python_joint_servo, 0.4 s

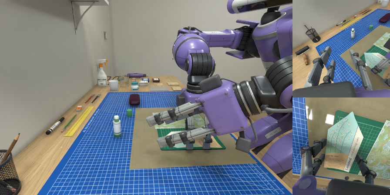R joints 127 13 -91 74 -85 77 -93, 509 250 32, -1 -1 -100, 1 -100 1, 102. L joints 10 79 24 107 102 -36 -27, 627 396 157, 75 -43 -50, -50 -87 0, 58. Torso joints 324. Camera 684 744 339, -3 -95 -31, -100 3 -1
right.servo_j([2.210, 0.232, -1.580, 1.297, -1.479, 1.337, -1.623])
right.gripper.move(0.102)
left.servo_j([0.176, 1.373, 0.424, 1.861, 1.779, -0.636, -0.475])
left.gripper.move(0.058)
torso.move(0.324)

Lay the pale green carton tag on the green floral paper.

right.servo_j([2.236, 0.257, -1.557, 1.328, -1.466, 1.350, -1.613])
right.gripper.move(0.097)
left.servo_j([0.177, 1.373, 0.424, 1.860, 1.780, -0.636, -0.476])
